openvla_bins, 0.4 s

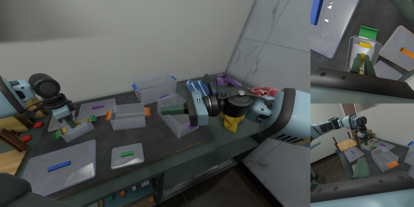R 32 25 376, -96 14 23, 9 -64 76, 0. L -386 96 530, 0 77 64, -65 -49 58, 12. Base. Camera 486, 0 -76 -64

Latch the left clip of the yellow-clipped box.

128 128 128 128 128 128 1 128 128 128 128 129 128 75 128 128 128
